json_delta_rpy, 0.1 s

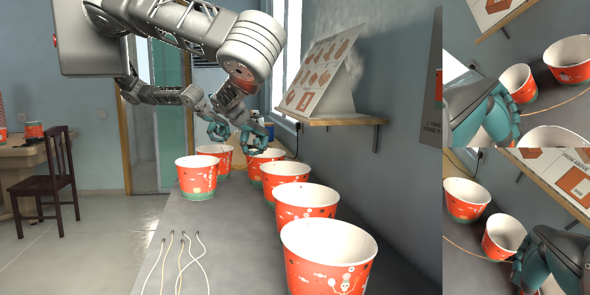R 445 -139 210, 1 0 -100, 100 1 1, 0, tips 18 39 105, 19 56 107, 7 45 63, -10 43 56. L 443 143 207, 0 0 -100, -100 0 0, 0, tips 18 -38 105, 19 -55 107, 7 -45 63, -10 -43 56. Base. Camera -37 -962 453, 39 89 -21, 91 -41 -2

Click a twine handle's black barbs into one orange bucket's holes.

{}
